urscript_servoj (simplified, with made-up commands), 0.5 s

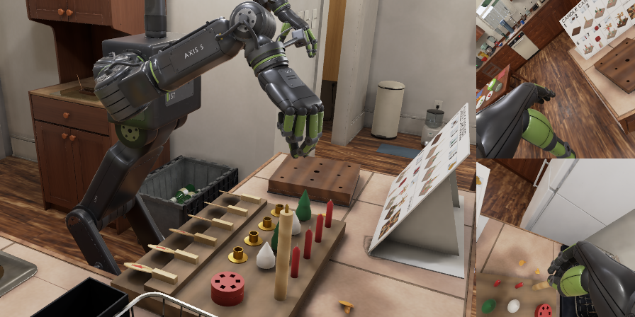R joints 97 52 -64 64 60 -88 29, 606 -460 287, 0 0 -100, 92 -40 0, 0, tips 16 42 124, 23 57 125, 6 51 125, -10 41 61, -22 40 55. L joints 120 83 -71 125 96 -100 42, 340 339 321, 0 0 -100, -100 0 0, 96, tips 15 12 123, 21 -106 124, 4 -106 125, -13 -107 122, -28 -104 102. Torso joints 459. Base. Camera 813 -1186 563, -37 85 -37, 91 41 3
right: servoj([1.6975, 0.9038, -1.1159, 1.1126, 1.0414, -1.5409, 0.5013])
right: rq_move(255)
right: set_thumb([0.016, 0.042, 0.124])
right: set_index([0.023, 0.057, 0.125])
right: set_middle([0.006, 0.051, 0.125])
right: set_ring([-0.010, 0.041, 0.061])
right: set_little([-0.022, 0.040, 0.055])
left: servoj([2.0889, 1.4537, -1.2347, 2.1804, 1.6795, -1.7522, 0.7348])
left: rq_move(0)
left: set_thumb([0.015, 0.012, 0.123])
left: set_index([0.021, -0.106, 0.124])
left: set_middle([0.004, -0.106, 0.125])
left: set_ring([-0.013, -0.107, 0.122])
left: set_little([-0.028, -0.104, 0.102])
set_torso([0.459])
set_base([0.000, 0.000, 0.0000])

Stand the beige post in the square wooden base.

right: servoj([1.6987, 0.8967, -1.0967, 0.9377, 1.0319, -1.4674, 0.3654])
right: rq_move(126)
right: set_thumb([0.015, 0.015, 0.124])
right: set_index([0.024, 0.079, 0.125])
right: set_middle([0.006, 0.079, 0.125])
right: set_ring([-0.010, 0.039, 0.065])
right: set_little([-0.021, 0.039, 0.060])
set_base([0.000, 0.000, 0.0001])
